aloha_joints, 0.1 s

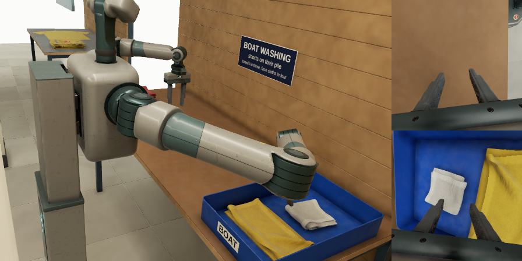R joints 83 62 -96 112 -116 67 -34, 636 -364 924, 38 0 -92, -92 -1 -38, 62. L joints 97 70 -96 111 92 -89 -48, 529 436 1011, 0 0 -100, -100 -2 0, 59. Torso joints 741. Base. Camera -241 -1088 1611, 47 79 -40, 87 -48 8
[1.684, 1.216, -1.672, 1.930, 1.605, -1.561, -0.843, 0.46, 1.451, 1.078, -1.671, 1.953, -2.033, 1.163, -0.598, 0.48, 0.741, 0.000, 0.000, 0.000]

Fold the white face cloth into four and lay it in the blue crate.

[1.690, 1.217, -1.669, 1.929, 1.610, -1.567, -0.843, 0.46, 1.557, 1.044, -1.690, 1.883, -1.847, 1.254, -0.691, 0.52, 0.737, 0.000, 0.000, 0.000]
